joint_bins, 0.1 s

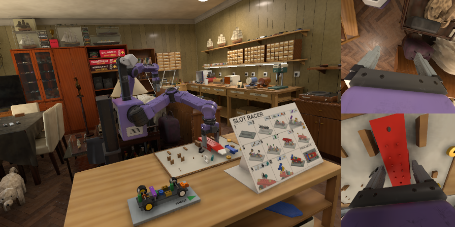R joints 110 -22 -76 106 102 -94 39, 416 -487 40, 0 0 -100, 100 -3 0, 72. L joints 168 -13 -40 93 51 -104 -7, 418 404 288, 0 0 -100, 0 100 0, 94. Torso joints 660. Base. Camera -164 -1340 492, 36 90 -24, 91 -39 -9

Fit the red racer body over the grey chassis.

128 129 128 127 128 128 128 148 128 128 128 128 128 128 128 255 128 128 128 128
